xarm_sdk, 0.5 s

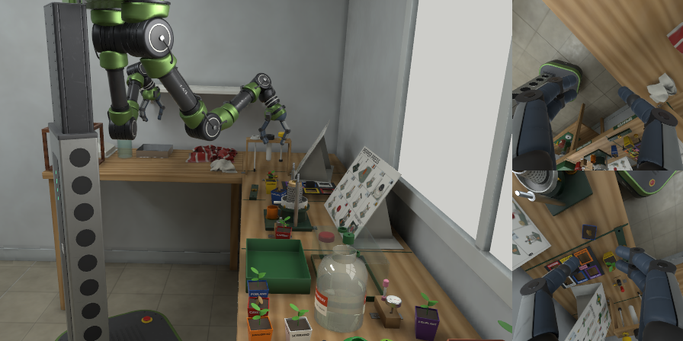R 646 -75 1073, 0 0 -100, -66 75 0, 52, tips 0 -35 145, 12 34 147, -12 34 147. L 332 542 1091, 0 0 -100, 98 20 0, 60, tips 0 39 145, 12 -38 147, -12 -38 147. Base. Camera -349 -1603 1451, 49 83 -27, 86 -51 3
right.set_servo_cartesian([646.1, -74.5, 1072.6, 179.9, -0.1, -139.0])
right.set_gripper_position(350)
right.move_thumb(0.0, -35.2, 145.1)
right.move_index(11.5, 33.7, 146.6)
right.move_middle(-11.5, 33.8, 146.7)
left.set_servo_cartesian([332.1, 541.8, 1091.1, -180.0, 0.0, 101.8])
left.set_gripper_position(403)
left.move_thumb(0.0, 38.9, 145.0)
left.move_index(11.5, -38.1, 146.7)
left.move_middle(-11.5, -38.0, 146.6)
base.move(0.0, 0.0, 0.0)

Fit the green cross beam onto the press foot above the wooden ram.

right.set_servo_cartesian([646.4, -74.3, 1072.6, 179.8, -0.1, -139.0])
right.set_gripper_position(351)
right.move_thumb(0.0, -35.5, 145.1)
right.move_index(11.5, 33.4, 147.0)
right.move_middle(-11.5, 33.7, 146.8)
left.set_servo_cartesian([332.6, 542.0, 1091.0, -179.9, -0.1, 101.8])
left.set_gripper_position(406)
left.move_thumb(0.0, 39.2, 145.0)
left.move_index(11.5, -38.4, 146.7)
left.move_middle(-11.5, -38.3, 146.6)
base.move(-12.1, -42.5, 11.8)
